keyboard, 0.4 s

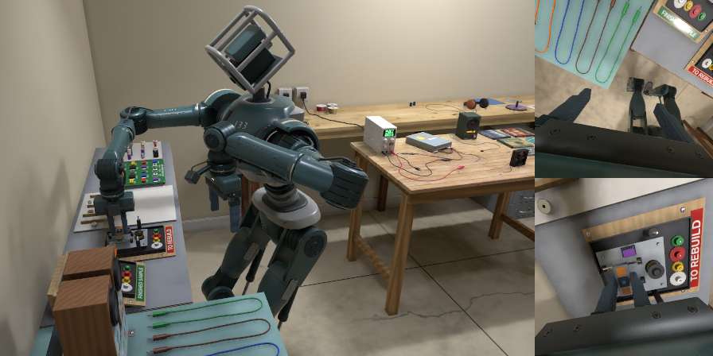R -456 695 1133, 1 100 1, 97 -1 24, 23. L -105 523 923, 0 100 0, -49 0 87, 110. Base. Camera 755, 0 41 91, 100 0 0

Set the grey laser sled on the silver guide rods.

R> f5 s1 x4
